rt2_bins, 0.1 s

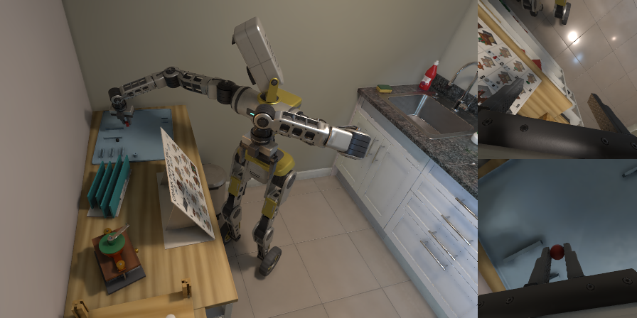R 287 -708 68, -26 -17 -95, -57 82 0, 23. L 365 171 343, 0 0 -100, 0 100 0, 110. Base. Camera 1046 551 1047, -63 -42 -66, -61 79 8

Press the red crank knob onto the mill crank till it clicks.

0 128 128 143 128 128 128 254 128 128 128 128 128 128 0 128 128 128
